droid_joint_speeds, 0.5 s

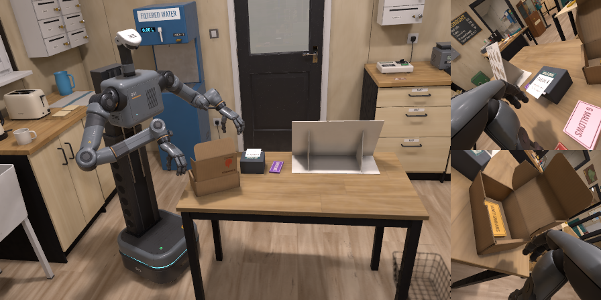R joints 12 50 -47 137 2 -95 58, 446 -180 914, 1 -24 -97, 100 -2 2, 68, tips 17 4 124, 27 89 125, 6 89 125, -16 89 121. L joints 3 51 -20 135 20 -78 50, 504 238 955, 8 -2 -100, -100 -5 -8, 79, tips 17 1 123, 28 -94 125, 6 -95 125, -17 -95 121. Torso joints 676. Base. Camera 1503 -1241 1725, -52 73 -44, 83 54 -8

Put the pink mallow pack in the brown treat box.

[-0.19, 0.42, 0.67, -0.09, 1.02, 0.82, -0.76, 0.29, 0.000, 0.000, 0.000, 0.000, 0.000, 0.000, 0.000, 0.000, 0.000, 0.000, 0.000, 0.000, 0.39, -0.51, -0.61, -0.34, -0.61, -0.60, 0.69, 0.17, 0.000, 0.000, 0.000, 0.000, 0.000, 0.000, 0.000, 0.000, 0.000, 0.000, 0.000, 0.000, 0.000, 0.000, 0.000, 0.000]
